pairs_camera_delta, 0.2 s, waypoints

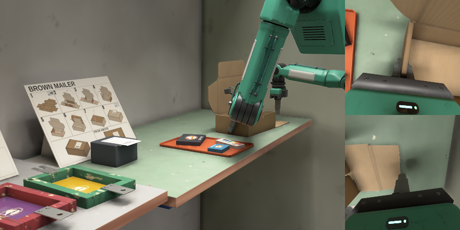R 529 -16 2245, 1 98 18, 54 -16 83, 0. L 258 61 1938, -34 83 45, 65 -14 75, 9. Base. Camera 418, 0 -99 -17

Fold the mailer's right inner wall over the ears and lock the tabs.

R: position x=+6 y=+41 z=+16 rotation rx=-0.5 ry=+7.5 rz=+1.0 | L: position x=-3 y=+12 z=-2 rotation rx=+1.1 ry=+0.2 rz=+2.1 grip=-2 | base forward=+0 left=+0 turn_left=-0.1
